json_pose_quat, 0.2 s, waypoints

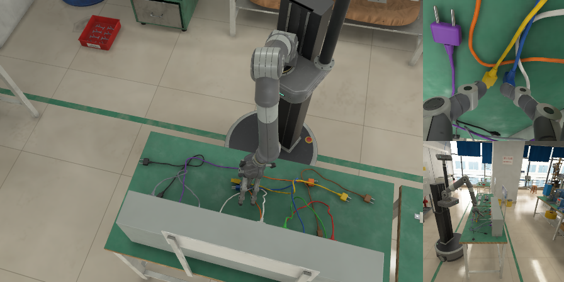R 502 139 836, 27 -26 -93, 71 71 1, 20, tips 0 -23 176, 30 123 159, 0 20 178, -30 125 157. Base. Camera 1091 554 2471, -35 -35 -87, -64 77 -5
{"arm": {"position": [0.502, 0.139, 0.836], "rotation": [0.180, 0.375, 0.907, -0.070], "gripper": 0.020, "thumb": [0.000, -0.023, 0.176], "index": [0.030, 0.123, 0.159], "middle": [0.000, 0.020, 0.178], "ring": [-0.030, 0.125, 0.157]}, "base": [0.000, 0.000, 0.000]}

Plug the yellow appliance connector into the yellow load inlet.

{"arm": {"position": [0.500, 0.133, 0.829], "rotation": [0.170, 0.382, 0.905, -0.079], "gripper": 0.021, "index": [0.030, 0.125, 0.156], "middle": [0.000, 0.021, 0.179], "ring": [-0.030, 0.125, 0.156]}}
